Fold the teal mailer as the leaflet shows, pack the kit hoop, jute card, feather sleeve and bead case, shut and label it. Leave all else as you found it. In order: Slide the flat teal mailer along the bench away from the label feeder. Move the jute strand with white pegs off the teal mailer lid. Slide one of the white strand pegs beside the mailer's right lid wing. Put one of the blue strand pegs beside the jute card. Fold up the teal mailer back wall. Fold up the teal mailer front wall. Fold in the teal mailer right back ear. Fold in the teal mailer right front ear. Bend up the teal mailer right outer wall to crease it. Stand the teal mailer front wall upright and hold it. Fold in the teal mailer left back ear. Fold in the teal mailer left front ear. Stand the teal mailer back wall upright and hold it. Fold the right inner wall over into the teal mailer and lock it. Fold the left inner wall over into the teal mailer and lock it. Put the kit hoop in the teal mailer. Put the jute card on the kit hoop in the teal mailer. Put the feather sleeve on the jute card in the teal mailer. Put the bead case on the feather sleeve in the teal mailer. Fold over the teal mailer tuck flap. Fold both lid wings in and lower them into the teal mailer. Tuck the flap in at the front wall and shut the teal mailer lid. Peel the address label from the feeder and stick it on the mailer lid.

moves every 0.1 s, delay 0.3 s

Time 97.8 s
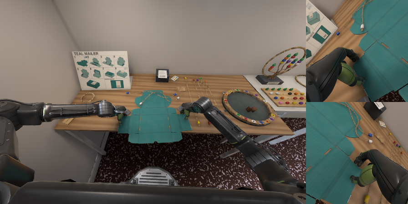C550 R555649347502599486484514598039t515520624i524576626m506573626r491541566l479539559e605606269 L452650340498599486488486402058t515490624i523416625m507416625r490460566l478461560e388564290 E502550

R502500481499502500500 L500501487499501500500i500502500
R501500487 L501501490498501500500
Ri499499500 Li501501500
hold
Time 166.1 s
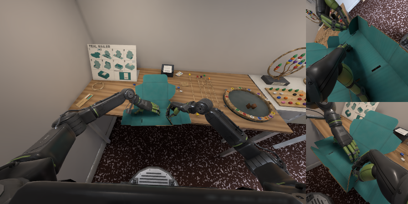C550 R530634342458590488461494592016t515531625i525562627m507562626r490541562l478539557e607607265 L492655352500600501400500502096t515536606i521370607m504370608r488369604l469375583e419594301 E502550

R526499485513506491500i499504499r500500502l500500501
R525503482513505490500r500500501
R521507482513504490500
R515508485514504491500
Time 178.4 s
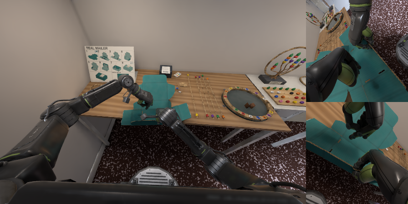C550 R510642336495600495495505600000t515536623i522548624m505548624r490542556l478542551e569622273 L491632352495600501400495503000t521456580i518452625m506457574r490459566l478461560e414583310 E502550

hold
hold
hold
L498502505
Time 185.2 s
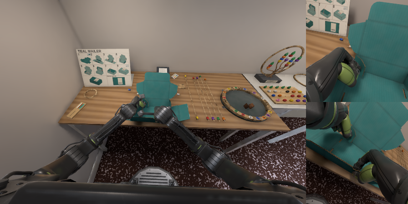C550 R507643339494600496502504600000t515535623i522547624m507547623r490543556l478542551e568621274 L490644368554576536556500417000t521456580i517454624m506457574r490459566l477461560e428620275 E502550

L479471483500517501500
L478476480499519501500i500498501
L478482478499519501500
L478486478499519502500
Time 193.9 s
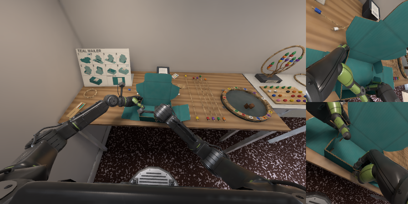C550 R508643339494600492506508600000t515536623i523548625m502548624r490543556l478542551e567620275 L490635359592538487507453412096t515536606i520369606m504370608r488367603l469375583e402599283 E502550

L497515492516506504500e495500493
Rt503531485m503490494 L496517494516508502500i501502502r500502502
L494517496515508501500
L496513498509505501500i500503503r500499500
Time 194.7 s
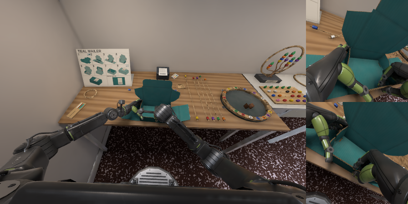C550 R508643339494600493506508600000t515536623i523548625m503548624r490543556l478542551e567620275 L488644355587549494499490401096t526538605i522369606m504370608r487369605l469375583e398599279 E502550

Rt500508497i499496498m501497498 L500507496t485498501
Rt500499500i500501500m500501500 Lt483498501
Rt500497500i500503500m499503500 Lt481498501
Rt500496499i500506500m499505500 Lt480497501i499503502
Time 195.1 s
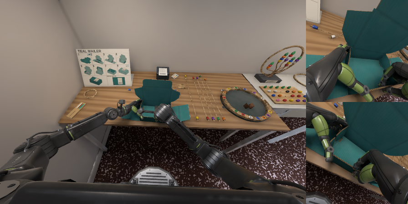C550 R508643339494600493506508600000t515535624i523548625m503548624r490543556l478542551e567620275 L488644355587550494499489401096t527538605i522370607m504370608r487369604l469375583e398599279 E502550

Rt500485500i500517500m498520501r500498503l500498503 Lt479497501
Rt500488501i500518500m501519501r500497504l500499503 Lt479497500
Rt500494501i500515501r500498506l501498505
Rt500501501m503505501l500499502 Li500502501
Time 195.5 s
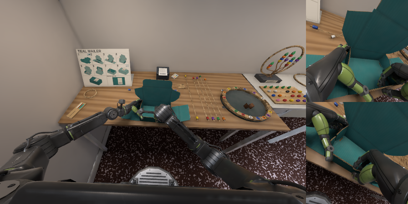C550 R508644339494599492506508599011t515529623i524555625m502555624r490543557l478542551e567620275 L488644355587550493499489401096t525537606i521371607m504370608r487369604l469375583e398599279 E502550

Rm503501500l501498504 Lt481496501
R500497500r500500502
R500484500m502500500r500500502e501494510
R501469500r500500502l500500502e506486522 Lt488493505i500500501m500504504r500504504l501503504
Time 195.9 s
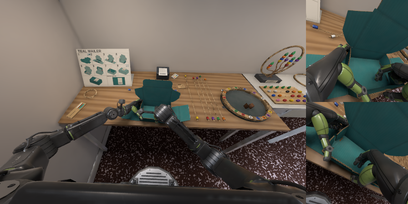C550 R508644339494599492505508599031t515523624i524570625m505570626r490540562l478539556e567620275 L488644355586550493499488401096t520538605i521371607m504370608r487369604l469375583e398599279 E502550

R504461500r500500502e513480528 L500507498t493494505i500502502m500502501r500506505l502505506
R510462499500501502500t500495500i500505500m500506500r500500502e519479525 L500505499t495494504m500501500
R526470498502502507500t500494500i500506500m500507500e531489505 L501503499t494494505r500504503
R542480496504503512500e543500481 L501501499i500503502
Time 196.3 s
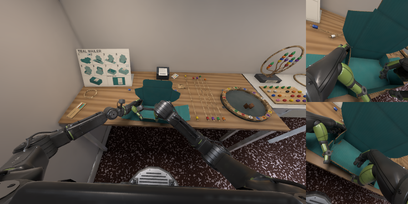C550 R508633339494600492505508600031t515523625i524570626m507570625r490540565l478539559e570616283 L488644355586550493499488401096t521537606i521370607m504372610r487372607l470377586e398598279 E502550

R552488494505504515500m500502500e551504465 L501500498m500500501
R554492494505505516500i500501500e552501456 L501499499t492494504m500501501
R554495495505505516500 Lt493494504i500502501l500501501
R554496496505504515500 Lt494494504i500503502m500502501
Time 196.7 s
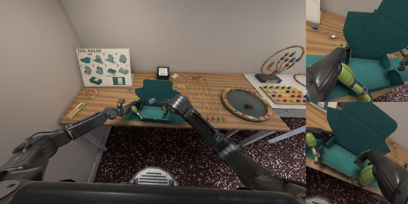C550 R523623338479598498509504599043t515518625i524576626m507576626r490540566l478539559e587613277 L488643355586550493498489401096t523536607i521373609m504372609r487375610l471380589e397598278 E502550

R553499497505504515500
R550502499505505516500 Lt494494504
R545509503505504517500 Ll500501501
R540515507504504517500 Lm500501501
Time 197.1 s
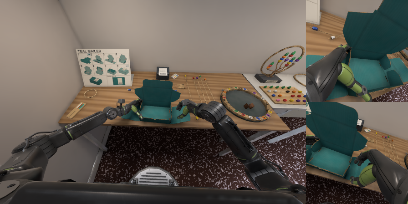C550 R545622337457590507515500599043t515518625i524576626m507576626r490540566l478539559e607610255 L487643355586550493498489401096t521535609i520374610m504373610r487376610l471381590e397598279 E502550

R535521511504504518500
R532526514504503518500
R530529516504503518500 Li500502502
R528527516503504516500 Lt494494503
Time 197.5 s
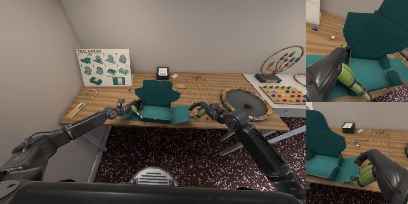C550 R562627340436575515521499598043t515518625i524576626m507576626r490540566l478539559e615606239 L487643355586550493498490401096t521534609i520374610m504374611r487376610l471382591e397598279 E502550

R517517510502503510500
R505505503 Lt494494504i501503502l501501501
hold
hold
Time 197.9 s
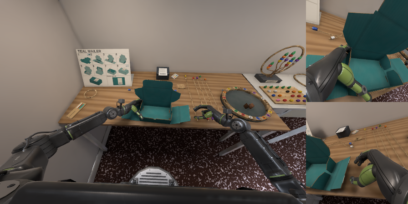C550 R573638347422559521526500597043t515518625i524576626m507576626r490540566l478539559e614607238 L487643355586550493498489401096t521533609i520374610m504374611r487376610l471382591e397598279 E502550

R500499499 Lm500501501
Lt494495503
R495505498 Li500503502
R487515497500501500500
R479517497500502501500
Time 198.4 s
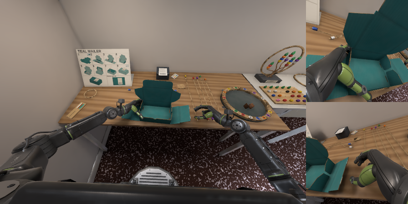C550 R573638347422559521526500596043t515518625i524576626m507576626r490540566l478539559e614607238 L487642355586550493498490401096t522532611i521375611m504375612r487376610l472383592e397598279 E502550

R474509500500502500500 Lt494496502
R474502502503499498500 Lt494497501i501502501
R480498502509495496500 Lt494498501i501501501
R486497500513492495500
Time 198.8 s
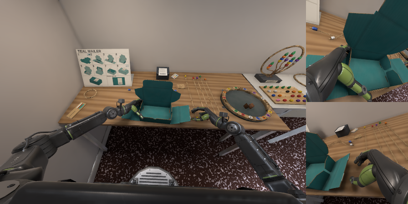C550 R567643346422559522528500596043t515518625i524576626m507576626r490540566l478539559e609611237 L487642355586550493498490401096t522532611i520375611m504375612r487376610l472383592e397598279 E502550

R492497499515491494500 Lt494496502i500502501
R496497499515491493500
R497497500515491493500 Lt494497502i500502501
R496496500516491494500 Lt494495503
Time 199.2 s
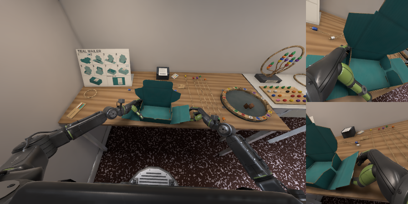C550 R559643347424560524520485597043t515518625i524576626m507576626r490540566l478539559e608612238 L487643355586550493498490401096t521533610i521374611m504375612r487376610l472383592e397598279 E502550

R496496499516490494500 Lt494493504i500503502
R496497499516490493500
R496497499516491493500 Lt494494504
R495497500515491493500 Lt494495503
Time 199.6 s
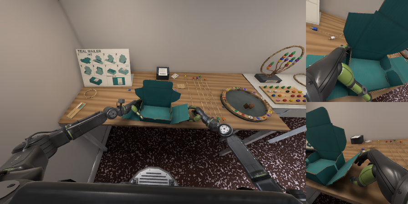C550 R558642347426561528505463593043t515518625i524576626m507576626r490540566l478539559e603616238 L487643355586550493498490401096t521533610i521375611m504375612r487376610l472383592e397598279 E502550

R494497500515491493500 Li500502501
R494496501515491493500 Lt494497502i500501501
R493495501516491493500 Lt494497501
R492496501515490493500 Lt494498501
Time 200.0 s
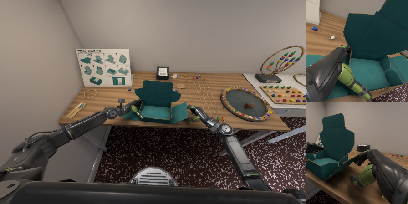C550 R556641347428562532488444582043t515518625i524576626m507576626r490540566l478539559e596620239 L488642355586550493498490401096t522532611i521376611m504375612r487376610l472383592e397598279 E502550

R492496501515490493500 Li500501500
R493496501515491493500 Lm500499500
R493496501515491493500
R492496501515491493500
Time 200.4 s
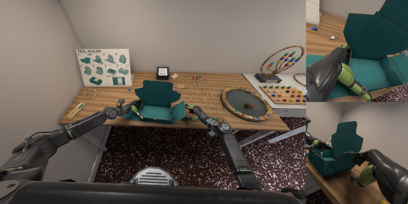C550 R553640348430561536471429564043t515518625i524576626m507576626r490540566l478539559e592622244 L488643355586550493498490401096t521534610i521375611m504375612r487376610l472383592e397598279 E502550

R492495502515491493500 Lt494496502i500501501m500501500
R488495502512490494500
R482493502507488495500
R477491502503487495500i501503500 Lt494494503
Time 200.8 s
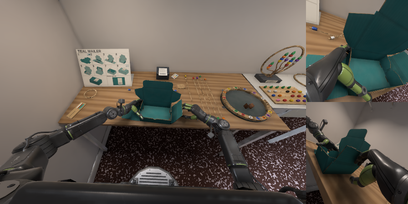C550 R550638349431560541456421542043t515518625i523575625m507576626r490540566l478539559e589623249 L488643355586550493498490401096t521534610i521375611m504374612r487376610l472383592e397598279 E502550

R474491502500487495500 Lt494493505i501503502
R472493502497486494500i501503500m500503500 Lt494492505
R472495502496485492500i501504500 L504505498
R475498501496485489500m500505501
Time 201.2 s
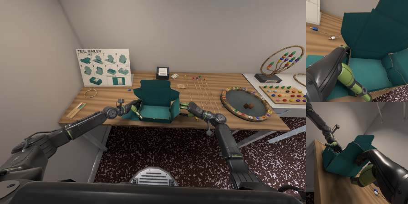C550 R542635350429561535445421526041t515518625i523574625m506573625r490540566l478539559e589621258 L487642355586550493498489401096t521535608i519374610m504375612r487376610l472383592e396598279 E502550

R476502500496487486500i501508501 Lm500501501
R478504499496490483500i502511502m501509502
R480506498496492480500i502513503m502511502
R481507498496493479500i502514502m502515502
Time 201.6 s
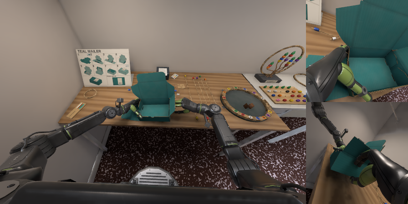C550 R535633351430568520434427518038t515518625i523570623m505571624r490540566l478539559e589618267 L486642356587550494499489401096t522535609i518370607m504375612r487376610l472383592e396597279 E502550

R481506499496494479500i501514502m502518503
R481506499496496479500i501515501m502521503
R482506500496498479500i501515501m501524504
R483506500497499479500m501527504 Lr501502501
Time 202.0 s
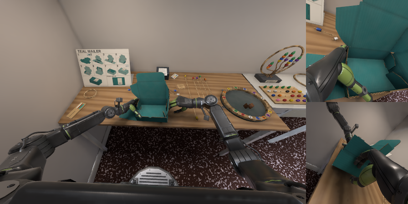C550 R532635351449586508415448512035t515518625i524571625m506565622r490540566l478539559e593611276 L484642357587549495501488401096t522535609i515367604m503376613r487375610l472383592e395597278 E502550

R484506501498500479500i500512500m501529503 Lr501502501
R485506502498500480500i500511500m500530502 Lr501502501
R485509501497500480500m500531502
R485512499497501483500m499532502
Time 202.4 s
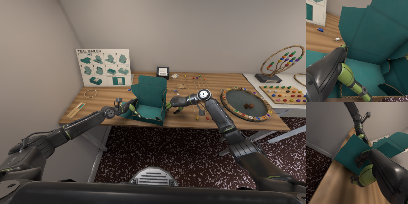C550 R531638350475597503404475510039t515518625i525577626m508566624r490540566l478539559e593607281 L483643357587549496503488401096t521535609i514365602m502376613r487373609l472383592e396597278 E502550

R500500500500500502500t500502499i499507500 L500500500500500500500
R501501500500500503500t500502499i499507500m499533502
R497500502t500501500i500498500m497527500
Ri500492500m496519500
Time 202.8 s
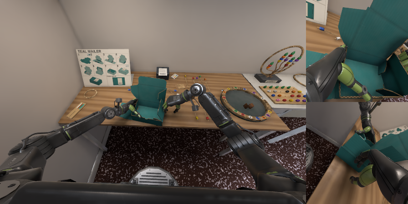C550 R531637351494600502401494510040t515518625i524578626m508568624r490540566l478539559e593604286 L483643358587549497504487401096t522534609i513365602m501375613r487373608l472383592e395598278 E502550

Ri500491500m496517500
Rm496516500
Rm496514500 L509500495
Rm496513500
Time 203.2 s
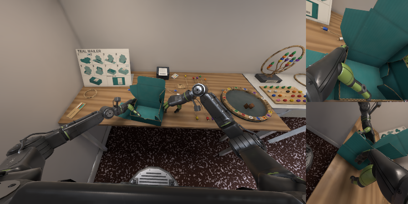C550 R532637350491600502401491510047t515519624i524581626m508581626r490540566l478539559e593604285 L481643358588548498506485401096t521530612i516369606m503376613r488375609l472383592e395597277 E502550

Ri500499500m496512501
Rm496511501
Rm497510501
Rm497509500
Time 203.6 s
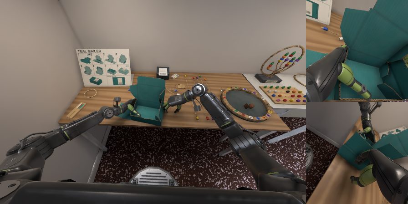C550 R532637350491600502401491510044t515519624i524575626m507580626r490540566l478539559e593604285 L481643358588548498506485401096t520529612i516369606m503376613r488375609l472383592e395597277 E502550

Rm497509500
Rm497508500
Lt494498501
Rm497508501
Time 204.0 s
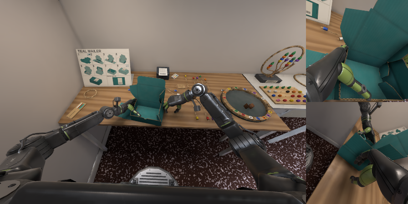C550 R532637350491600502401491509042t515519624i524574626m506578626r490540566l478539559e593604285 L481643358588548498506485401096t521529612i516369606m503376613r488375609l472383592e395597277 E502550

Rm498508501
Rm498507501 Li506509507
hold
Rm498507501
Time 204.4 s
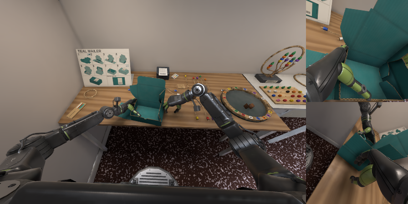C550 R531637350491600502401491509041t515519624i524574626m506577626r490540566l478539559e593604285 L481643358588548498506485401096t520529613i516369606m503376613r488375609l472383592e395597277 E502550

hold
hold
hold
R503501499t500498500i500502500m499509500
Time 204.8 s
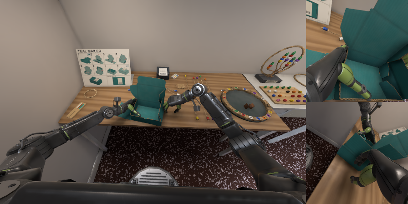C550 R531637350491600502401491509041t515519624i524574626m506575626r490540566l478539559e593604285 L481643358588548498506485401096t520529613i516369606m503376613r488375609l472383592e395597277 E502550

R508501498
R511500497m499509500
R511499497 Lt495497502i503508506
R512499497
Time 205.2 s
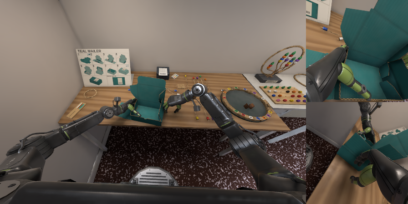C550 R533637350491600502401491509042t515518624i524575626m506576626r490540566l478539559e594604284 L482643358588548498505485401096t520529613i518370607m503376613r488375609l472383592e396597277 E502550

R515498496m499502500
R520496495m500499500 Lt495498501i501503502m500499499
R524493494m500497500 Lt495499500
R527492493m501496500
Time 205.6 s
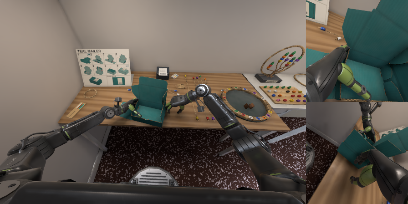C550 R537637349492600502401492510047t515517624i524576626m505583626r490540566l478539559e598603282 L483642357587548497504486401096t520530612i520374610m504376613r488375609l472383592e396597277 E502550

R528492493m501496500 Lt495499500i500501501
R527491493m501496500 Lt496499500
R526488493
R523482493 Lt496498501
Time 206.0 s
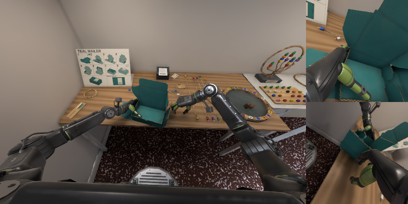C550 R548634347492600502401492511046t515517624i524576626m506580626r490540566l478539559e604601278 L483642357587549496503486401096t519532611i521375611m504375612r488375609l472383592e396597277 E502550

R520474495 Lt496497502
R515467496 Li500502501
R510467497
R505479498
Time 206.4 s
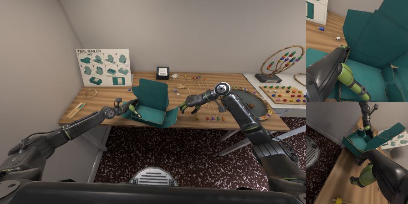C550 R558628344492600502401492511044t515517624i524576626m506577626r490540566l478539559e610597275 L483643357587549496503487401096t519533610i521374611m504375612r488375609l472383592e396597277 E502550

R502492498
hold
R500499499
R498498499500501500500t500505500i500494500m500494500
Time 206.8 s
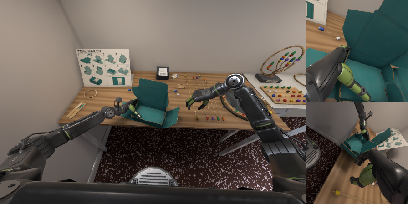C550 R562618344492600502401492511044t515517624i524576626m506577626r490540566l478539559e612594276 L483642357587549496503487401096t518533610i521375611m504375612r488375609l472383592e396597277 E502550

R492490498500508500500
R486482497500515500500
R483477496500519501500t500503499i500497499m500498499
R482476495500520501500t501511498i499493499m500494498r500500498l501501499
